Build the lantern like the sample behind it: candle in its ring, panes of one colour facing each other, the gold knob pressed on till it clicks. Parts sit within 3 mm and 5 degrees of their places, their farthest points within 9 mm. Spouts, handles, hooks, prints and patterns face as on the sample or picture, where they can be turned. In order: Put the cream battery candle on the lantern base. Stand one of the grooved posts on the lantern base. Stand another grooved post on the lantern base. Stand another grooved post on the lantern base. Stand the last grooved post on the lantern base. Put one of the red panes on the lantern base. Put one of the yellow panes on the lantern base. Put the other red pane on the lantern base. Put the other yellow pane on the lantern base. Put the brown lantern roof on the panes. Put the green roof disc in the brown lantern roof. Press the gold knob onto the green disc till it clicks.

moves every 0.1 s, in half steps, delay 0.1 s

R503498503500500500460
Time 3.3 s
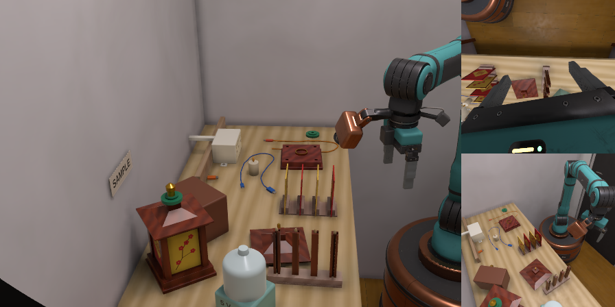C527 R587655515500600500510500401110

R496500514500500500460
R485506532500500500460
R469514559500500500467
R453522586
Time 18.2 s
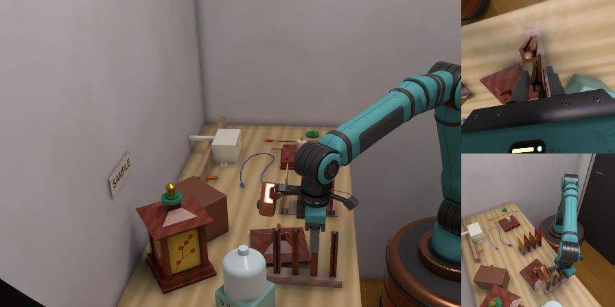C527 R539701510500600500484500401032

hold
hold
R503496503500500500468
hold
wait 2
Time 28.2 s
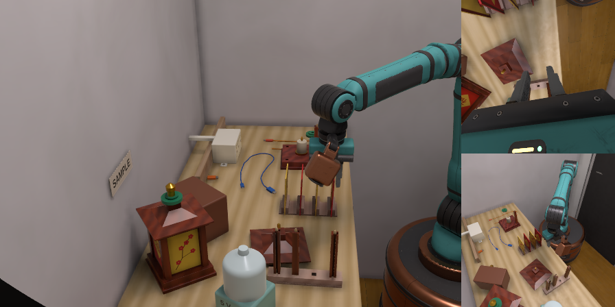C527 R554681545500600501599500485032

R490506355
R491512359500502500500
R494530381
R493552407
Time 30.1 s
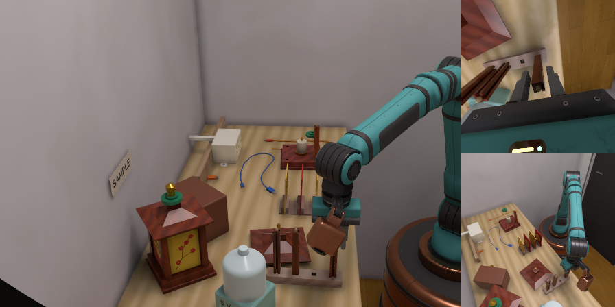C527 R551701508500600501599500484032

hold
R503498503500500500468
hold
hold
hold
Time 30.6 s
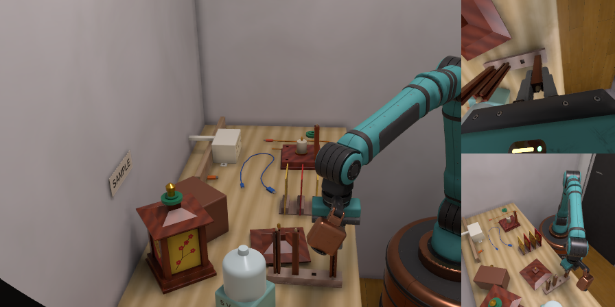C527 R551701508500600501599500484016

R501486502
R501466502
R502436509498504501500
R503410521498510501500
R505396546498518501500
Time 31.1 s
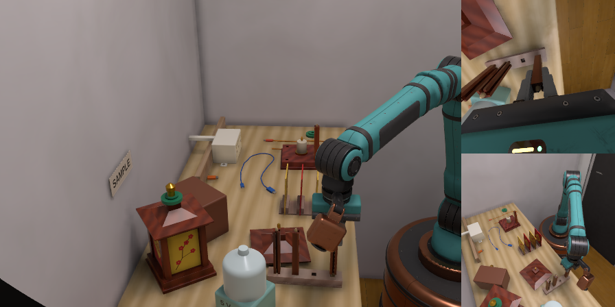C527 R551697508500600501599500484016

R508394576500524500500
R512404601500528500500
R512418620500528500500
R514434631500528500500
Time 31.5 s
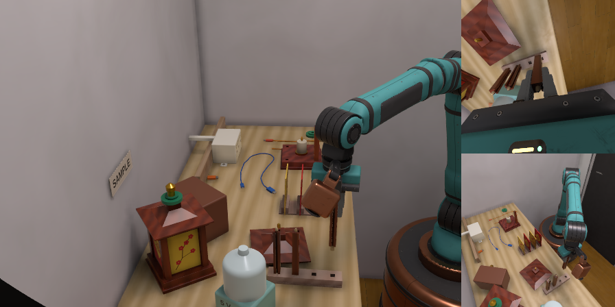C527 R552681519500600500596500472016

R514446637502528499500
R513454640502530499500
R513458643502530499500
R515460644501530502500
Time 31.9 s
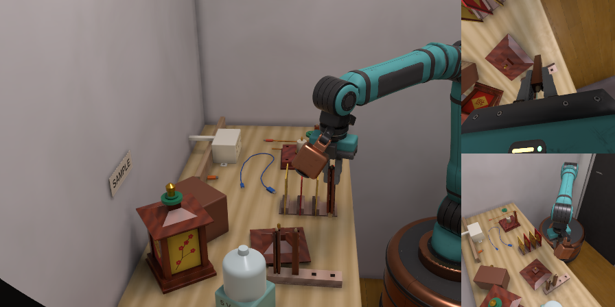C527 R554671540500600500590500456016

R515460644501528502500
R513460643501528502500
R513460643500530500500
R513460643502530499500
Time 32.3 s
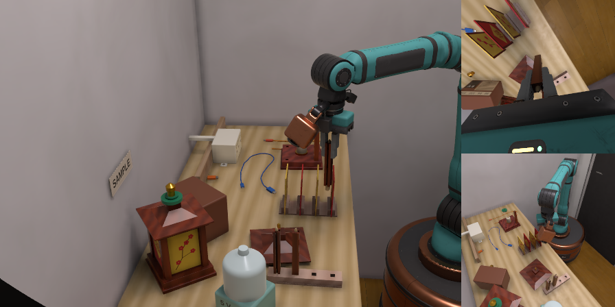C527 R556665564500600500581500442016

R513460643503530500500
R513460643503528500500
R515462644501528502500
R513462645501528502500
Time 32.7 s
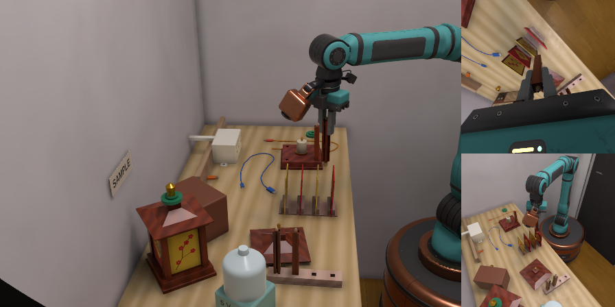C527 R557659584500600500571500430016

R513464645500530500500
R512466644502530499500
R512472644502530499500
R513476645503528500500
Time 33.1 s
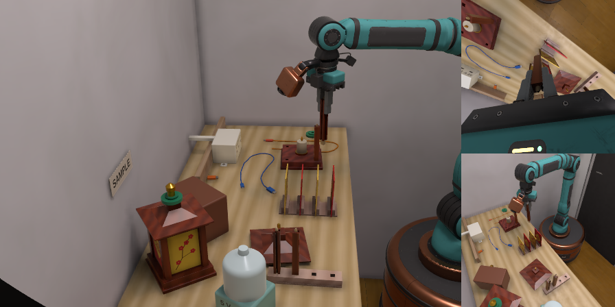C527 R560653611500600499557499418016

R514482647503528500500
R514488647503528500500
R514496647503530500500
R513506645503530500500
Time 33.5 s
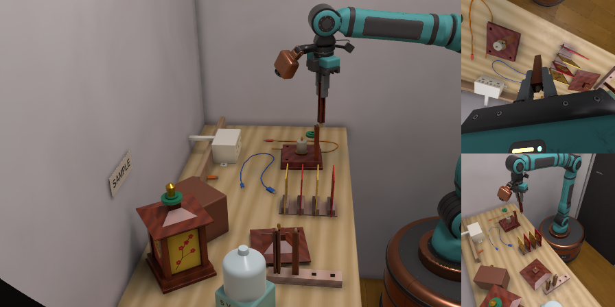C527 R562650635500600499542499409016

R513516645503530500500
R512532641502528499500
R511546637502528499500
R512566625502528499500
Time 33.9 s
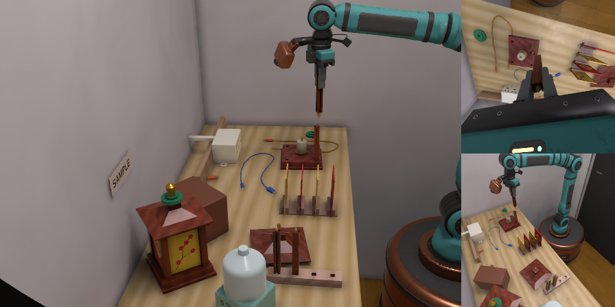C527 R564652659500600500526499403016

R511586613503530500500
R509606596501530502500
R508620576501530502500
R505626554501528502500
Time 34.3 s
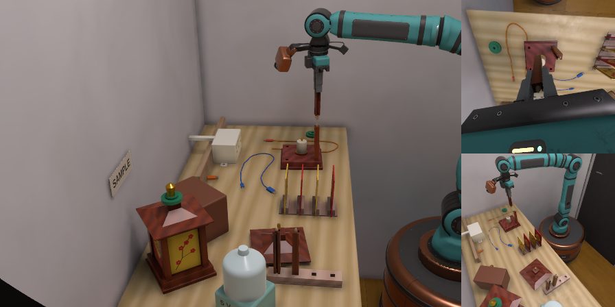C527 R565665678501600500509499400016

R505622536503526500500
R504604520503520500500
R504582510500516500500
R501554504500510500500
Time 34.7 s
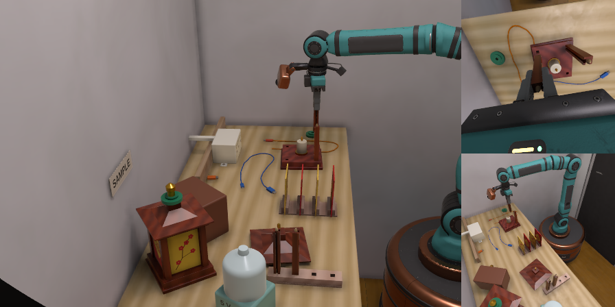C527 R566685686501600500494500400016

R501528502500506500500
hold
hold
hold
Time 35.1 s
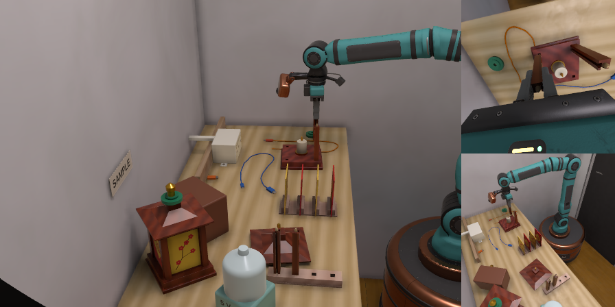C527 R566693687501600500489500401016

hold
hold
R502498496
R502498493
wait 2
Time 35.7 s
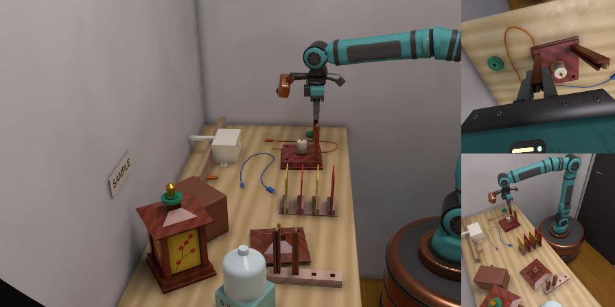C527 R566693686501600500489500401016

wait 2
R503502500
R502508499
R502512499
R502514499
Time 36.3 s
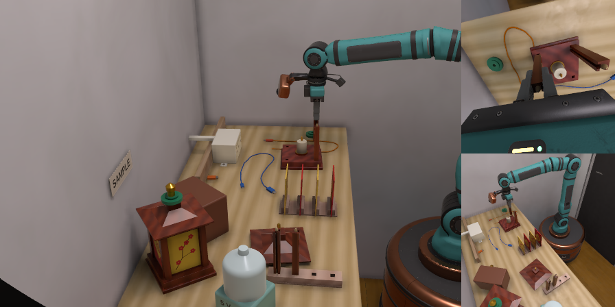C527 R566693686501600500489500401016

R502516499
R503520500
R504522499
R504522499
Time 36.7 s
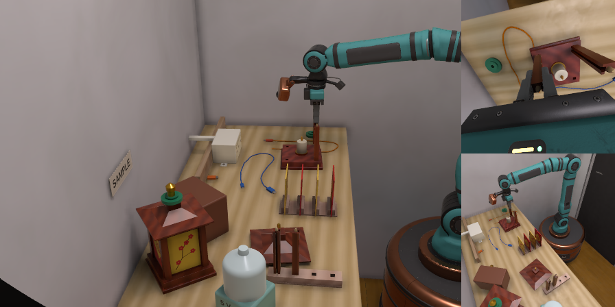C527 R566696686501600500489500401016

R502524499
R502524499500500500500
R502520499
hold
